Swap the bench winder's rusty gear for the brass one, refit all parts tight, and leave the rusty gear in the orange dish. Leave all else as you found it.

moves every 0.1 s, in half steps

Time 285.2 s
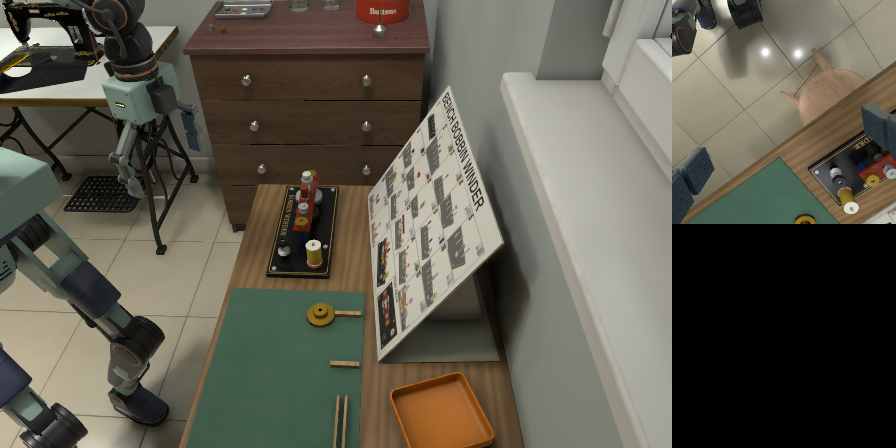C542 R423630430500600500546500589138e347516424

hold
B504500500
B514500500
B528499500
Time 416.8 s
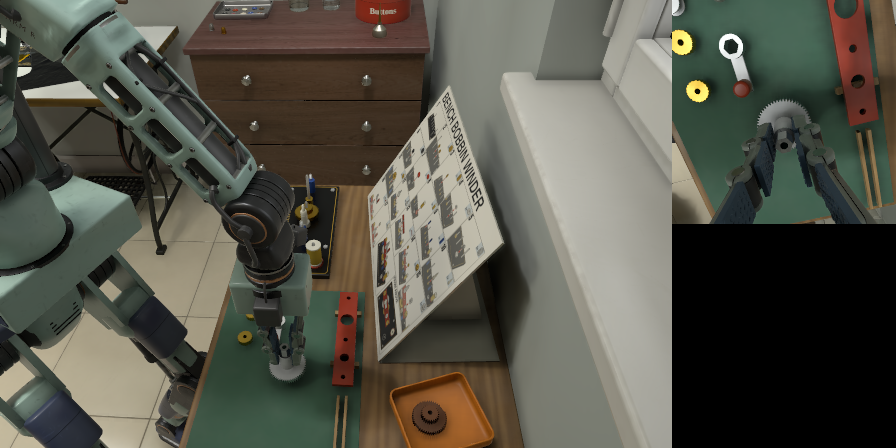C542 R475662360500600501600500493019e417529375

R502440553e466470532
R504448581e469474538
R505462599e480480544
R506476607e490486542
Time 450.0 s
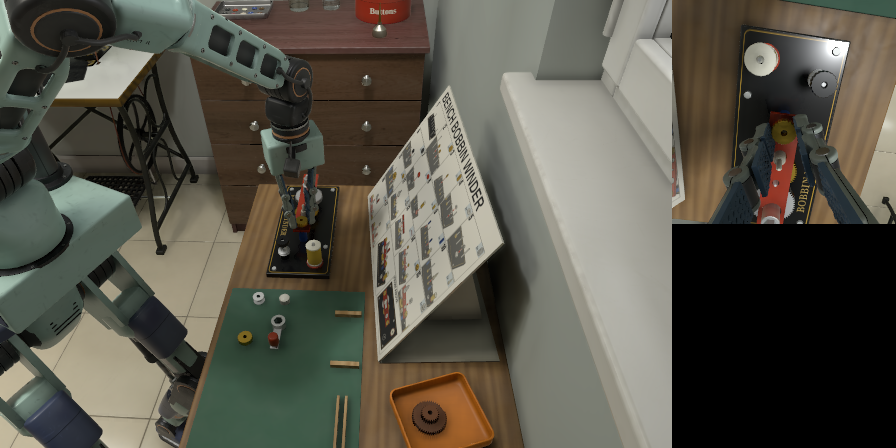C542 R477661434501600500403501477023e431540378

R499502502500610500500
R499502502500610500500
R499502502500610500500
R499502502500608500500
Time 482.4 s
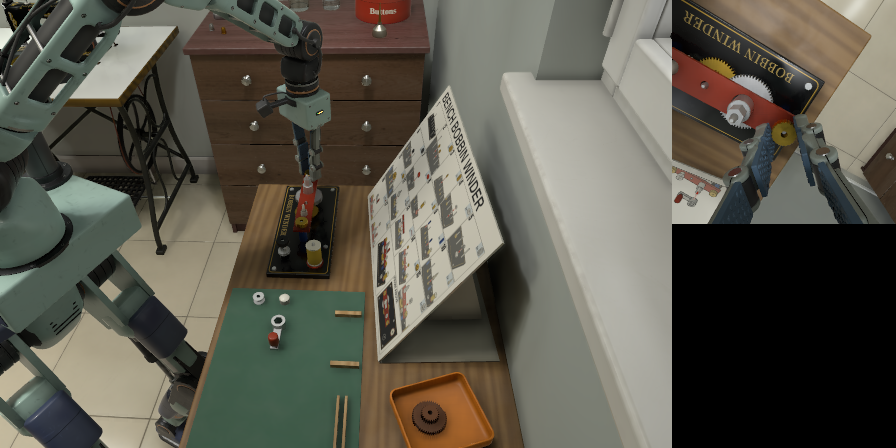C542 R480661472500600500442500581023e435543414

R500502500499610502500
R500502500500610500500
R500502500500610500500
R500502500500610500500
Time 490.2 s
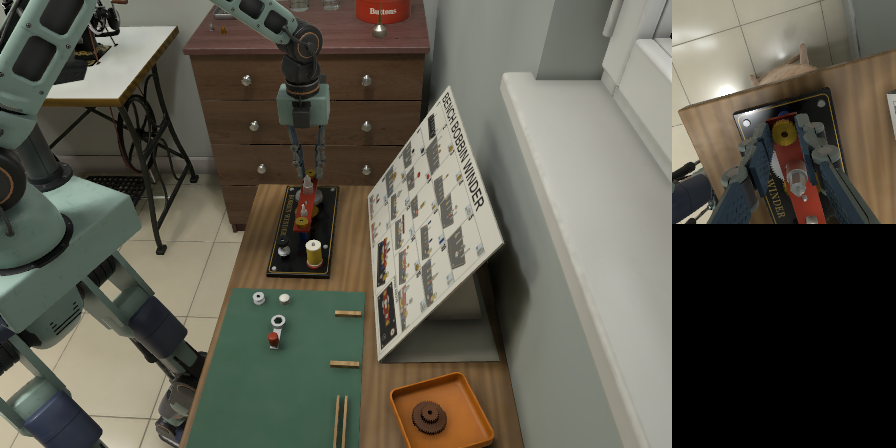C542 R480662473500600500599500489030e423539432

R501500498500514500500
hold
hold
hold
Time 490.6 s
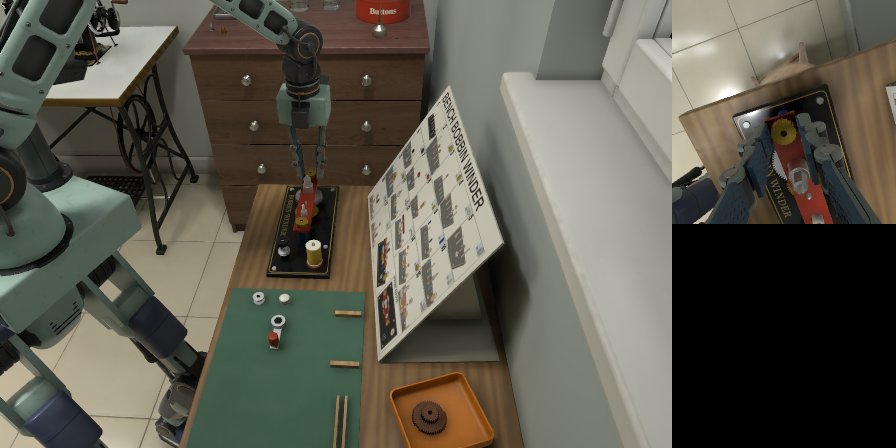C542 R480661472500600500599500486028e422539432

R499500502500454500500e514500482
R499500502500408500500
R501500498500392500500
R500500500500390500500
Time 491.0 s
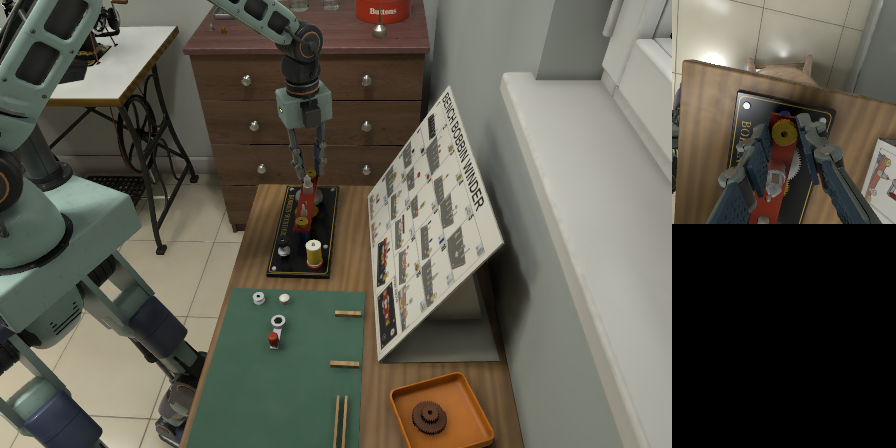C542 R480661473500600500588500548028e426539428

R500500500500390500500
R501500498500390500500
R500500500500392500500
R500500500499392502500
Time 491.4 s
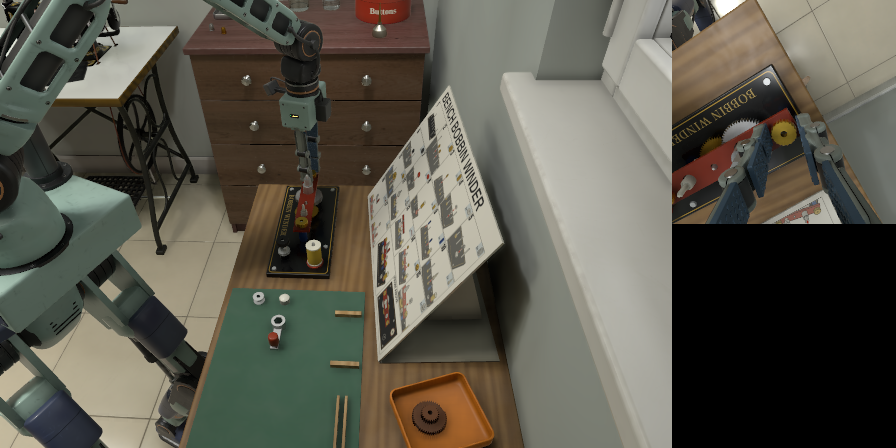C542 R480661473500600500523500597028e430540422

R500500500499392502500
R500500500502392501500
R498500499502392501500
R500500500500394500500e523516469
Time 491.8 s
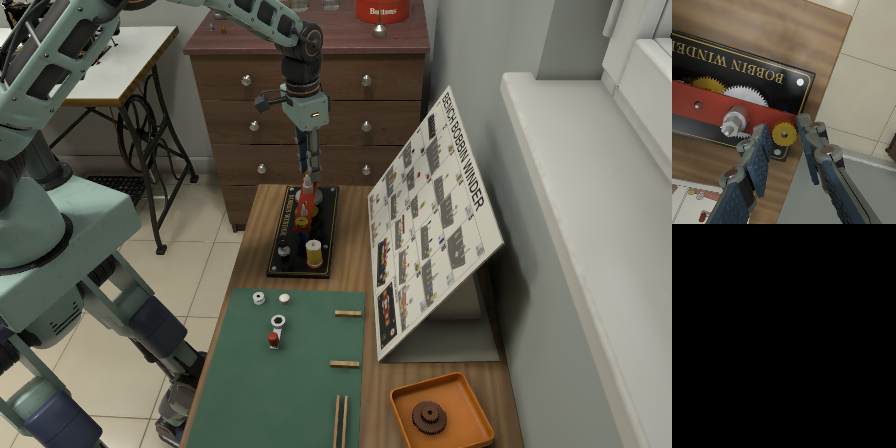C542 R480661472500600500445500583028e434542416

R502500501500392500500
R500500500500392500500
R500500500500392500500
R498500499500392500500
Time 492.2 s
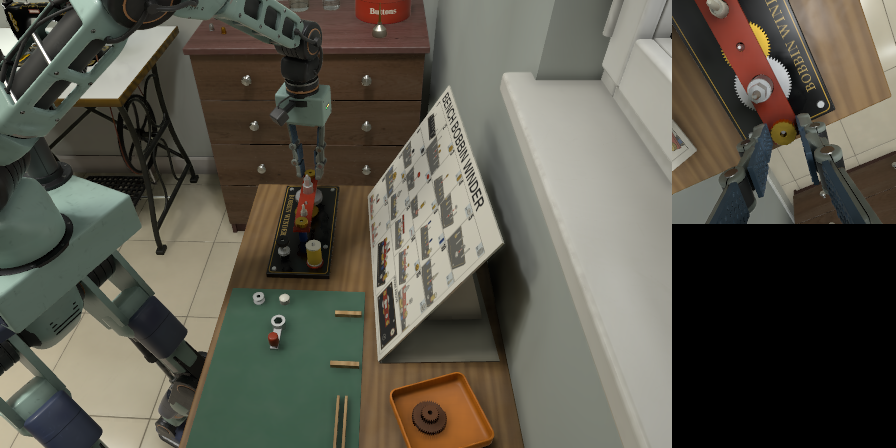C542 R480661473500600500401500517028e438546410

R500500500500392500500
R500500500500392500500
R500500500500392500500e522526471
R500500500500392500500
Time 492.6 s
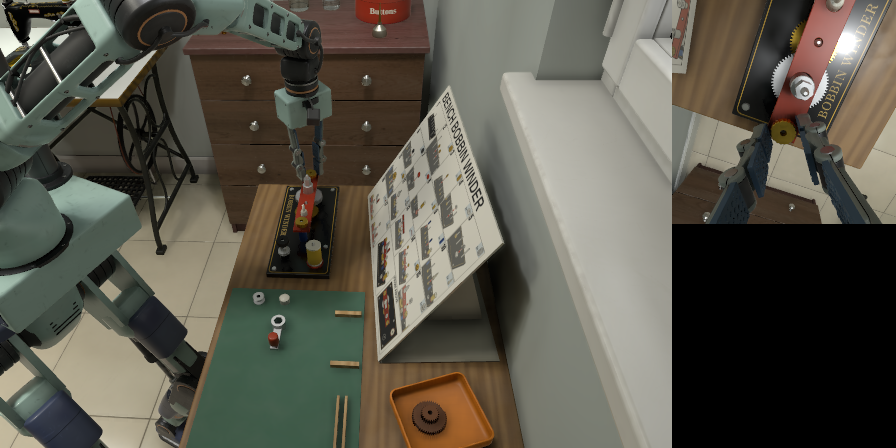C542 R480661473500600500415500447028e443550404

R500500500500392500500
R499500502500390500500
R500500500500390500500
R500500500500392500500
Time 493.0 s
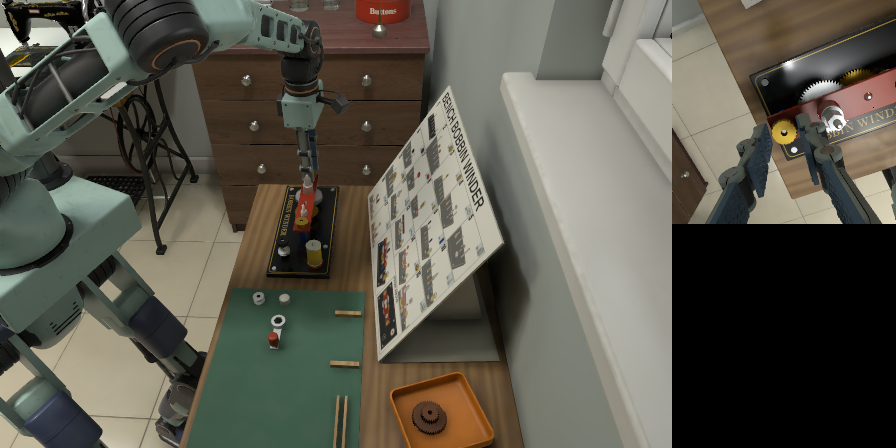C542 R480661473501600500491500400028e446555399

R500502500500392500500e520532479
R499502502500398500500
R500500500500438500500
R500500500500478500500
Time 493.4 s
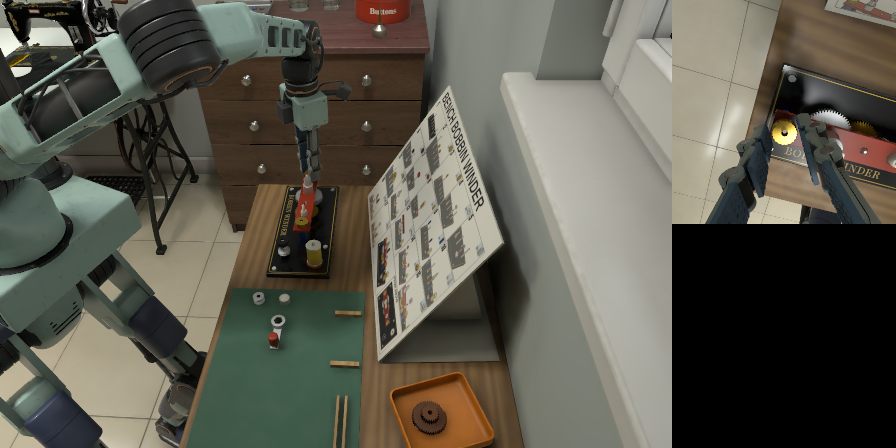C542 R480661473501600501547500412028e449561395

R500500500
hold
R500500500500502500489
R500500500500508500500
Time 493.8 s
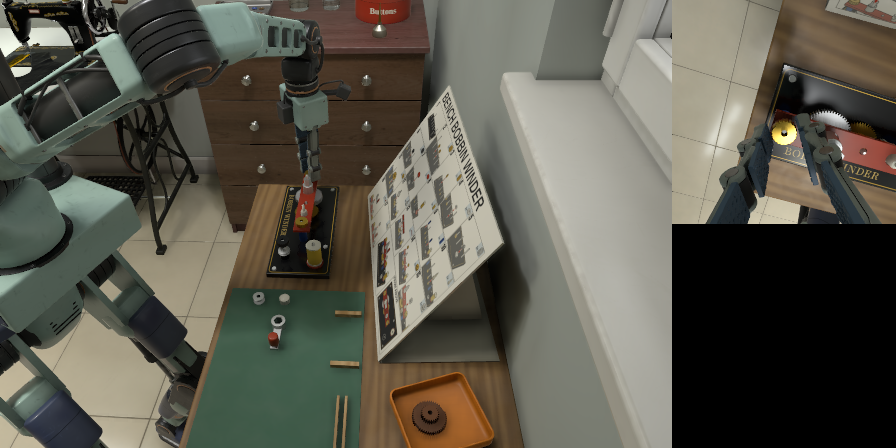C542 R480661473501600500547500412025e450561395

R500500500500522500500
R500500500500556500500
R500500500500592500500e488480514
R500500500500608500500
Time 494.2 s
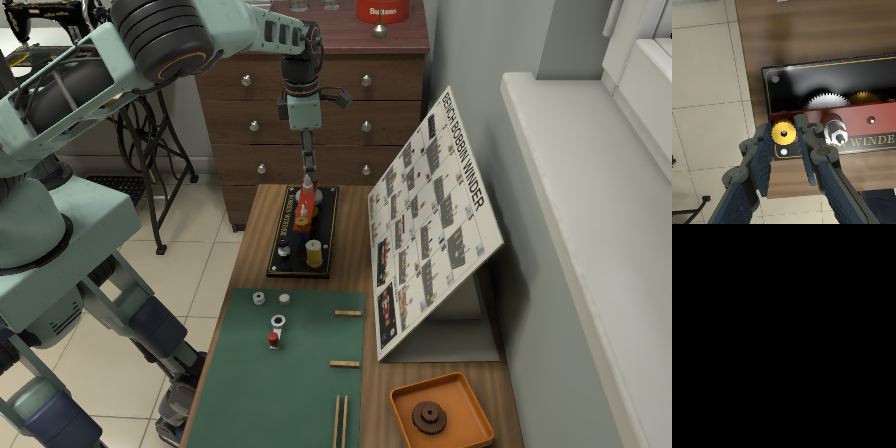C542 R480661473500600500498500400024e448558397

R500500500500610500490
R499500502500608500500
R499500502500610500500
R499500502500610500500
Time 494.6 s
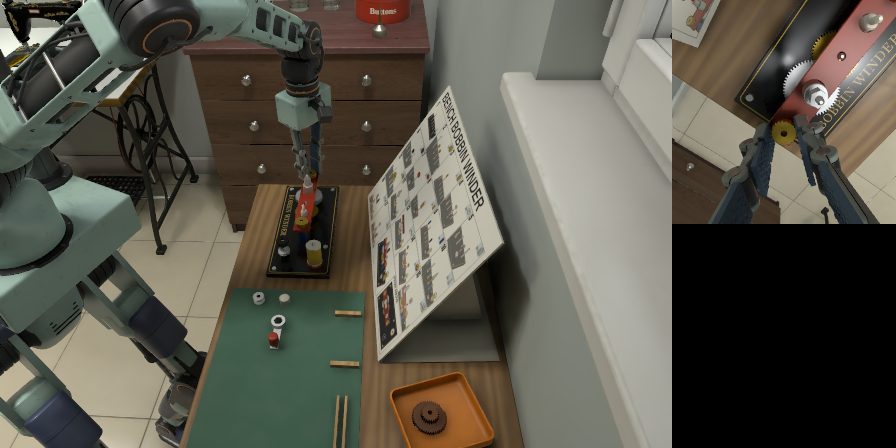C542 R480661473500600500425500434024e444552402

R500500500500610500500e485480521
R500500500500610500500
R500500500500608500500
R499500502500610500500
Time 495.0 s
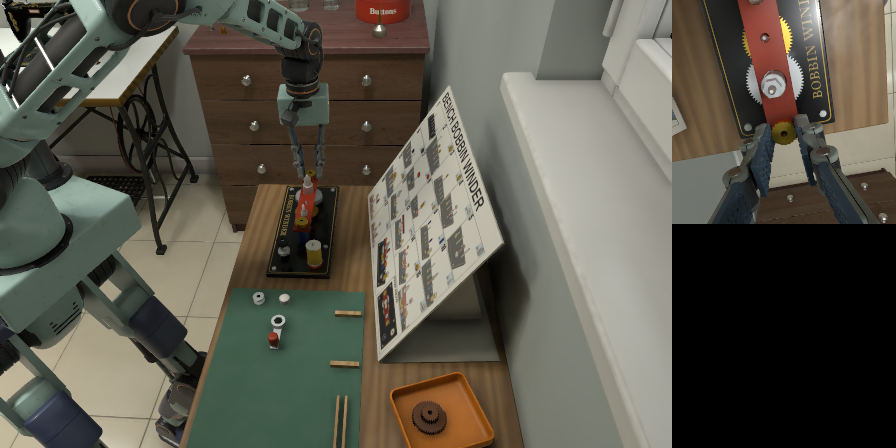C542 R480661472500600500401500511024e440547408

R499500502500610500500
R499500502500610500500
R500500500500610500500
R500500500500610500500
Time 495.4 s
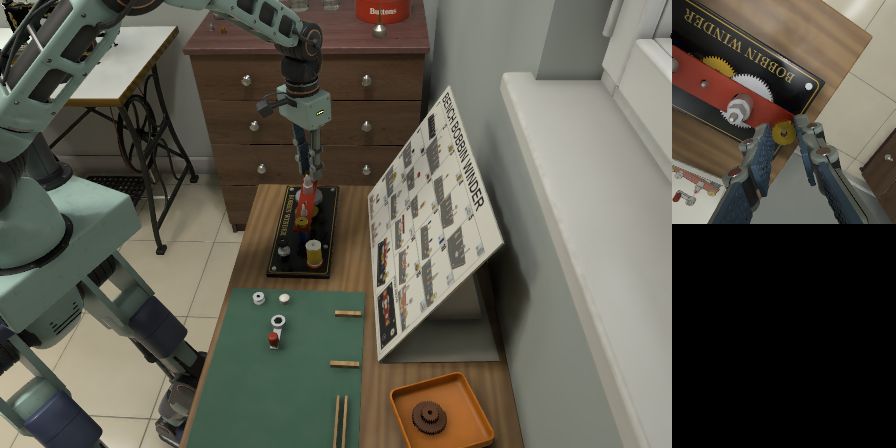C542 R480661473500600500441500581024e435543414

R500500500499610502500e484490523
R500500500500610500500
R498500499500610500500
R498500499500610500500
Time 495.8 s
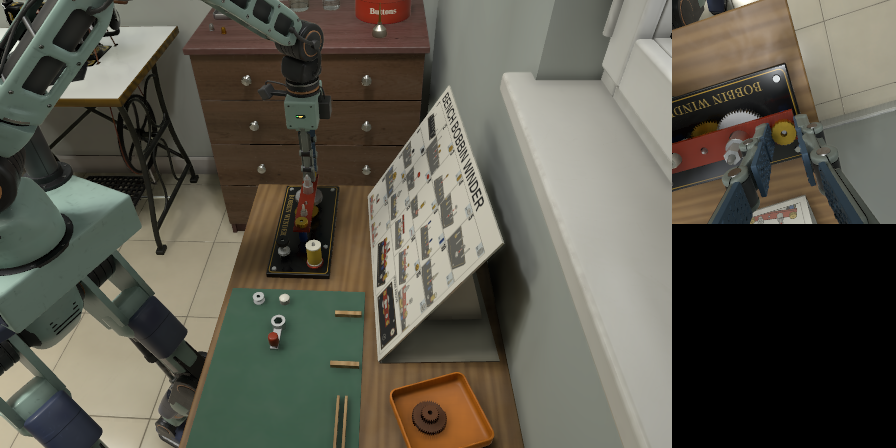C542 R480661473500600500521500598024e431541420

R498500499500610500500
R498500499500610500500
R498500499500610500500
R498500499500610500500
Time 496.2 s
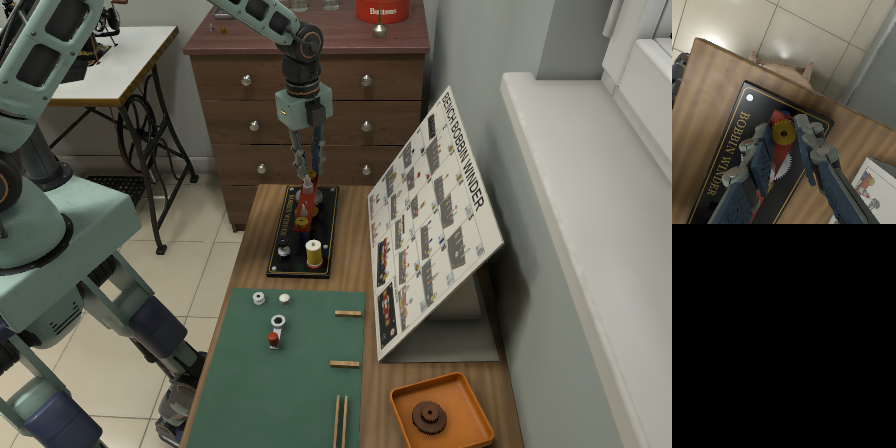C542 R480661473500600501586500550024e427539426

R498500499498606499500e484498523
R498500499498594499500
R498500499500574500510
R498500499500542500505
